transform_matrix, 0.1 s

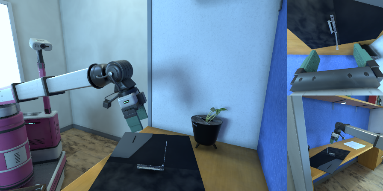R 681 816 936, 14 32 -94, -91 42 1, 94. Camera 1153 705 1128, -95 25 -20, 26 97 -1
matrix: -0.394 -0.908 0.143 0.681 -0.849 0.419 0.323 0.816 -0.353 0.005 -0.936 0.936; gripper: 0.094

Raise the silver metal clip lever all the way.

matrix: -0.390 -0.908 0.152 0.679 -0.843 0.418 0.339 0.811 -0.371 0.004 -0.929 0.938
